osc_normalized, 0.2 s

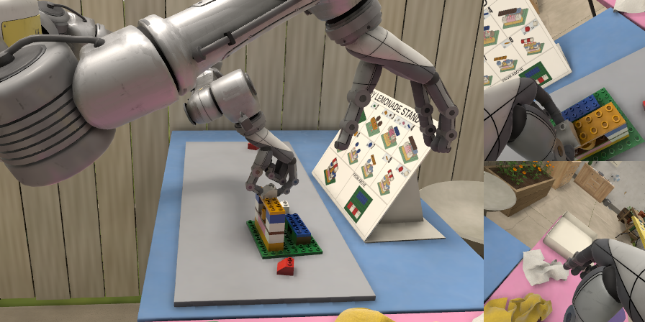R 689 -400 352, 0 0 -100, 100 0 0, 104, tips 9 -10 133, 25 112 135, 7 113 135, -11 113 131. L 596 -24 110, -16 -7 -99, -97 -18 17, 15, tips 16 -27 121, 18 -69 121, 7 -49 68, -11 -46 60. Base. Camera 447 -998 538, 9 94 -34, 100 -8 2

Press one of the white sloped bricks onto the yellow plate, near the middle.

[0.002, 0.000, -0.002, 0.000, 0.000, 0.000, -1.00, 0.000, 0.000, 0.000, 0.000, 0.000, 0.000, 0.000, 0.000, 0.000, 0.000, 0.000, 0.000, 0.004, 0.000, 0.033, 0.000, 0.000, 0.000, 0.68, 0.000, 0.019, 0.004, 0.002, -0.021, 0.003, 0.000, 0.000, 0.000, 0.000, -0.002, 0.007, 0.000, 0.000, 0.000]
